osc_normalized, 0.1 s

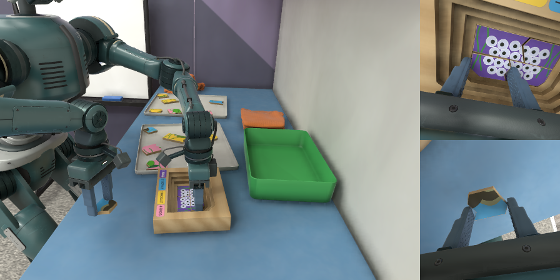R 320 -200 72, 0 0 -100, 0 -100 0, 50. L 510 -66 29, 1 0 -100, -37 93 0, 54. Base. Camera 706 -690 498, -24 88 -42, 96 27 3

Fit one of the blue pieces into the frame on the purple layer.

[0.000, 0.000, 0.000, 0.000, 0.000, 0.000, 0.26, 0.000, 0.000, 0.000, 0.000, 0.000, 0.000, -0.26, 0.000, 0.000, 0.000]
